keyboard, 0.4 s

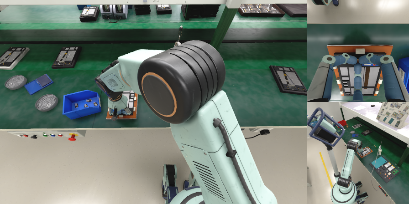R -169 609 318, -1 100 1, -87 -1 49, 6, tips 0 -11 133, 10 5 133, -10 6 133. Base. Head 5 58. Camera 636, 0 85 53, 100 0 0

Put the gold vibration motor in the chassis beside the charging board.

> f4 x6
